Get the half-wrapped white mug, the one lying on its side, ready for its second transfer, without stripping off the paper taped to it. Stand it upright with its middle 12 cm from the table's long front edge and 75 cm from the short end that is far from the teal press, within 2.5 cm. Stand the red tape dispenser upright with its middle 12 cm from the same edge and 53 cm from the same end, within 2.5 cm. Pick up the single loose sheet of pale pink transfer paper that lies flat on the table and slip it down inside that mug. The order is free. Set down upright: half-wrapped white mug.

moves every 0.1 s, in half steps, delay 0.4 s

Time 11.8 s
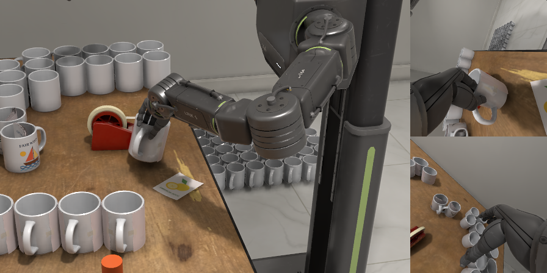C529 R433624654500600500403500478081t513490603i518589604m503590605r489590602l476588586e494585725 L475687596460591512489508401000t513468604i517457606m504457604r490452603l477460591e536637513

L510516501
L512526502
L512526502
L508522501
L506516500
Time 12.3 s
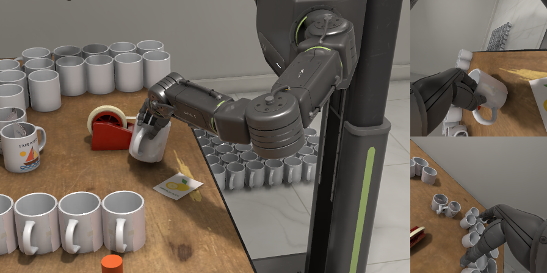C529 R433624654500600500403500478081t513490603i518589604m503590605r489590602l476588586e494585725 L475688596460591512488508401000t513468604i517457606m504457604r490452603l477459591e536637513

L504512501
hold
hold
hold
